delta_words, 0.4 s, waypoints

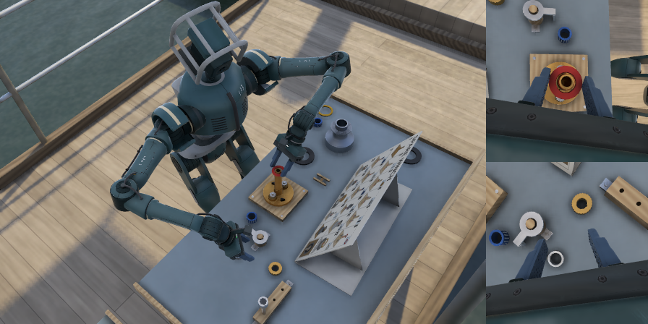R -71 1340 701, 48 87 10, 20 0 -98, 61. L 47 1278 990, -44 83 -34, -61 0 79, 49. Base. Camera 1458, -5 78 63, 100 7 0

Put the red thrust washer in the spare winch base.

R right 0 L down 55 tipaway 0 close 9 B500500500
